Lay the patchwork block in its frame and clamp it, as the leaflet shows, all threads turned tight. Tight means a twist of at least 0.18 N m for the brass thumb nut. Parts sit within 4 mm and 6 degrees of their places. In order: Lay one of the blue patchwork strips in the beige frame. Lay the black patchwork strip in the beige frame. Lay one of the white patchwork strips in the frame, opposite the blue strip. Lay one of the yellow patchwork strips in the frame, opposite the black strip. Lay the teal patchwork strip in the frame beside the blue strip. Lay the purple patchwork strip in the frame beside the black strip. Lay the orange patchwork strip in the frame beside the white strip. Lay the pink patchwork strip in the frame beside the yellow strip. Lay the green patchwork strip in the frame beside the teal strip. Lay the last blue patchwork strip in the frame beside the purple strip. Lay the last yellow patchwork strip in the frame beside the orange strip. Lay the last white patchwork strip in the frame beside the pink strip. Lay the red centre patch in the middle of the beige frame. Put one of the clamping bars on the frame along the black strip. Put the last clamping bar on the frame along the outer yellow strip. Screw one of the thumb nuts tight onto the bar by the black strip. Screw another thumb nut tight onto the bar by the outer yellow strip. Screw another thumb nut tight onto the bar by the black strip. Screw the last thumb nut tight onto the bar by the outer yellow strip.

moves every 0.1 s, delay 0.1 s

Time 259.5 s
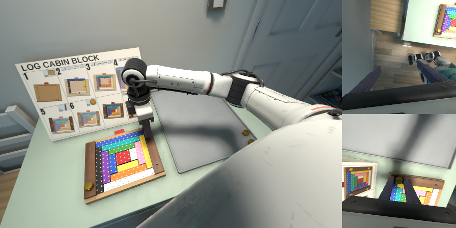C548 R478627336500600500542500409035e552570332 L392562213500600500582500557128e409506141 E466548

R500500500500446500500
R500500500500446500500
R500500500500446500500
R500500500500446500500
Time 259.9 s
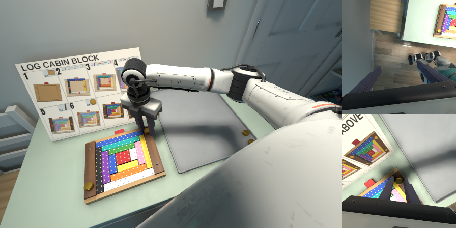C548 R478627337500600500595500468035e552566334 L392562213500600500582500557128e409506141 E466548

R500499500500445501500
R500500500500445500500
R500500500500446500500
R500500500500446500500
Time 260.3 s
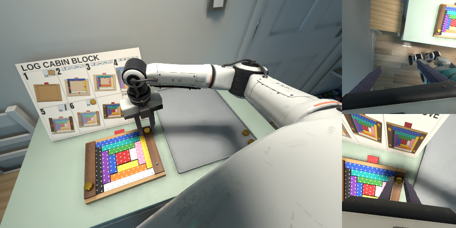C548 R478627337500600500588500548035e553563335 L392561213500600500582500557128e409506141 E466548

R500500500500446500500
R500500500500446500500
R500500500500446500500
R500500500500446500500
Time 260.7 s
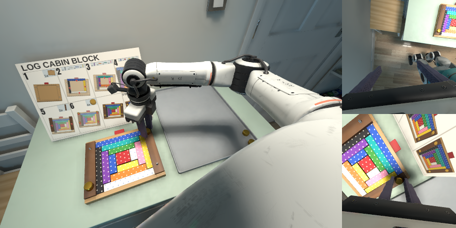C548 R478627337500600500525500597035e553561336 L392562213500600500582500557128e409506141 E466548

R500499500500446500500
R500500500500445500500
R500500500500445500500
R500500500500446499500
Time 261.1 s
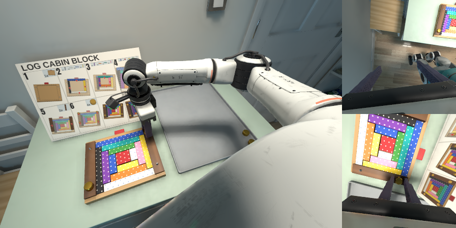C548 R478627337500600500446500584035e553558336 L392562213500600500582500557128e409506141 E466548

R500500500500446499500
R500500500500446500500
R500500500500446500500
R500500500500446500500
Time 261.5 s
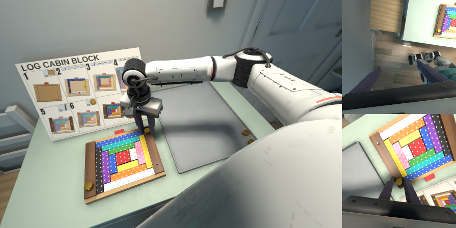C548 R478627337500600500402500519035e553556337 L392562213500600500582500557128e409506141 E466548

R500500500500446499500
R500500500500446499500
R499500500500449500500
R500500500500468500500
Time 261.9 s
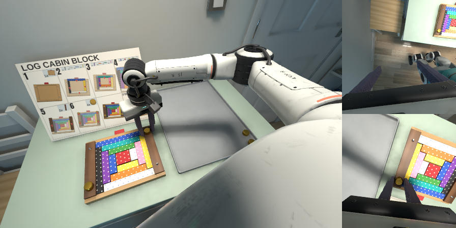C548 R478627337500600500425500434035e553554337 L392562213500600500582500557128e409506141 E466548

R501500500500489500500
hold
R500500500500500500465
hold
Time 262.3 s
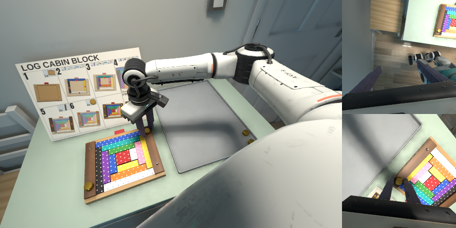C548 R478627337500600500439500421035e553554337 L392562213500600500582500557128e409506141 E466548

hold
hold
hold
hold
R500500500500504500500
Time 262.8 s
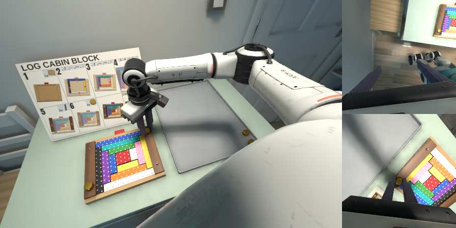C548 R478627337500600500439500421025e553554337 L392562213500600500582500557128e409506141 E466548

R500500500500522500500
R500500500500540500500
R500500500500549500500
R500500500500551500500
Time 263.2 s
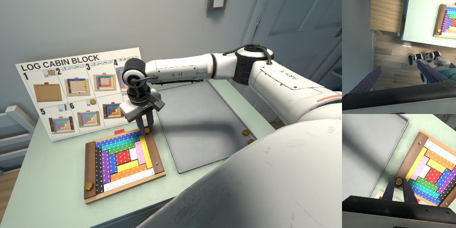C548 R478627337500600500417500444025e553555337 L392562213500600500582500557128e409506141 E466548

R500500500500551500500
R500500500500551500500
R500500500500551500500
R500500500500551501500e502500500
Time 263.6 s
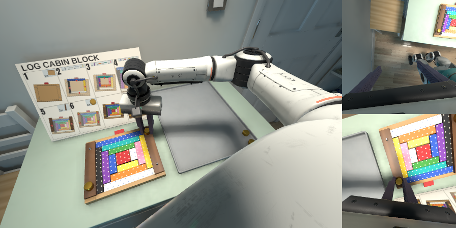C548 R478627337500600500401500517025e553557337 L392562213500600500582500557128e409506141 E466548

R500500500500551501500
R500500500500551500500
R500500500500551500500
R500500500500552500500
